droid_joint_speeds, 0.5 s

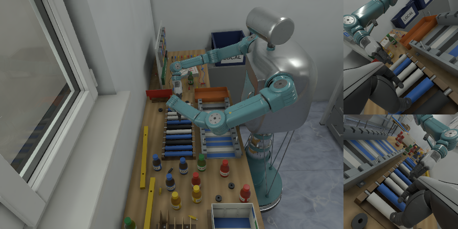R joints 59 34 -54 73 91 -76 -64, 516 -175 65, 0 0 -100, 1 100 0, 16, tips 15 25 124, 15 68 125, 6 44 74. L joints 70 14 -74 65 92 -62 -49, 516 -8 65, 0 0 -100, 0 100 0, 16, tips 15 -25 124, 15 -69 125, 6 -43 74. Torso joints 365. Base. Camera 439 1053 1013, 9 -75 -65, -99 -4 -9

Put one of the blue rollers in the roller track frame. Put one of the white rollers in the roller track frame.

[0.01, -0.03, 0.00, -0.08, 0.00, 0.00, -0.06, 0.83, 0.000, 0.000, 0.000, 0.000, 0.000, 0.000, 0.000, 0.000, 0.000, 0.00, -0.05, 0.01, -0.10, 0.02, -0.02, -0.08, 0.83, 0.000, 0.000, 0.000, 0.000, 0.000, 0.000, 0.000, 0.000, 0.000, 0.000, 0.000, 0.000, 0.000]
